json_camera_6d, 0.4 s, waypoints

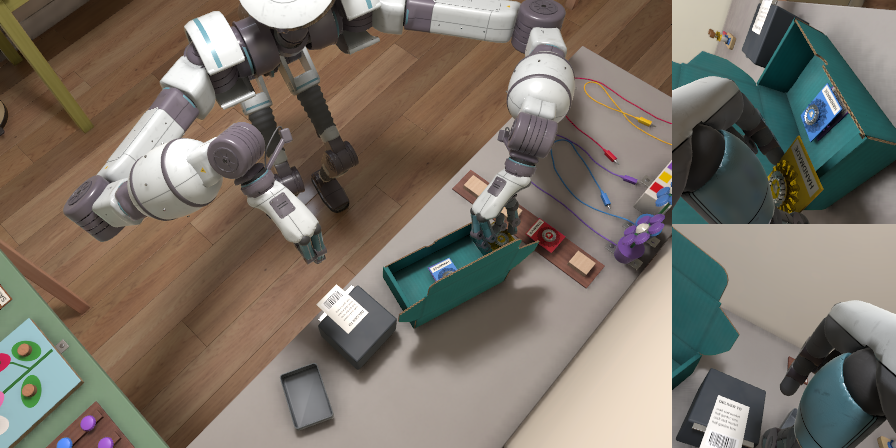R -56 48 1190, 17 55 81, 59 60 -53, 22, tips 21 29 153, 22 87 155, 9 54 94. L 376 29 1367, 32 75 58, 84 -51 20, 34, tips 21 -21 153, 22 -96 154, 9 -54 84. Base. Camera 2274, -6 -44 -90
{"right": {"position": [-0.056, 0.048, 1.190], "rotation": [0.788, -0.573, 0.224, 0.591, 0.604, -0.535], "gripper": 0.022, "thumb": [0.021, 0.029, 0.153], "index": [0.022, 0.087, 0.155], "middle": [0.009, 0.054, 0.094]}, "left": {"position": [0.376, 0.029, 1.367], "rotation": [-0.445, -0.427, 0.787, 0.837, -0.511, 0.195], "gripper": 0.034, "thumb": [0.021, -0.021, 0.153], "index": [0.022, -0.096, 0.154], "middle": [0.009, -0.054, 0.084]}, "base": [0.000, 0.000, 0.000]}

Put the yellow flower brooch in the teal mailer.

{"right": {"position": [-0.056, 0.047, 1.189], "rotation": [0.793, -0.567, 0.222, 0.585, 0.609, -0.536], "gripper": 0.022, "thumb": [0.021, 0.028, 0.153], "index": [0.022, 0.088, 0.155], "middle": [0.009, 0.055, 0.093]}, "left": {"position": [0.286, 0.071, 1.362], "rotation": [-0.439, -0.431, 0.789, 0.843, -0.502, 0.195], "gripper": 0.019, "thumb": [0.022, -0.025, 0.152], "index": [0.022, -0.091, 0.154], "middle": [0.009, -0.054, 0.084]}, "base": [0.000, 0.000, 0.000]}
